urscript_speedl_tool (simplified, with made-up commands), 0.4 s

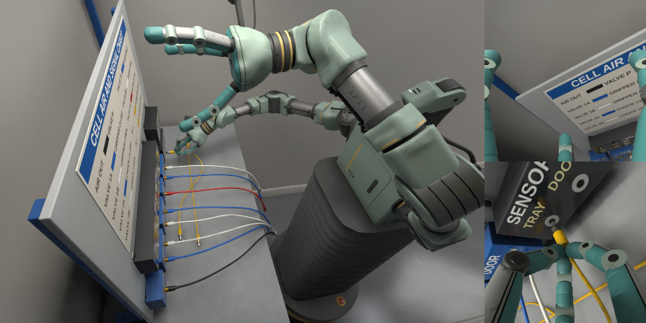R -219 803 776, -74 59 -31, 54 81 24, 1, tips 0 -9 146, 10 4 145, -5 2 147. L -89 196 352, -96 17 -20, -20 0 98, 142, tips 0 82 147, 71 -41 147, -71 -41 147. Base. Camera 1732, 6 74 67, 100 -8 0

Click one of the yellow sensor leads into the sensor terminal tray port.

right: speedl(in_tool([0.003, -0.005, 0.007, 0.00, 0.00, 0.00]), a=5)
right: rq_move(255)
right: set_thumb([0.000, 0.000, 0.000])
right: set_index([0.000, 0.000, 0.000])
right: set_middle([0.000, 0.000, 0.000])
left: speedl(in_tool([0.000, 0.000, 0.000, 0.00, 0.00, 0.00]), a=5)
left: rq_move(0)
left: set_thumb([0.000, 0.000, 0.000])
left: set_index([0.000, 0.000, 0.000])
left: set_middle([0.000, 0.000, 0.000])
set_base([0.000, 0.000, 0.000])
